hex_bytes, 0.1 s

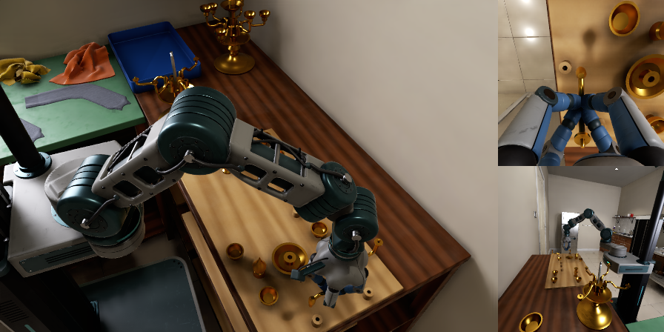R 171 768 376, 0 100 0, 34 0 94, 2, tips 0 -11 154, 10 0 154, 0 10 154, -9 0 155. Base. Camera 853, -1 72 69, 100 1 0

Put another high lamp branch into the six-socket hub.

8D98CD7AB7FE7F7826FFF800800800800800800800800800800800800800800800
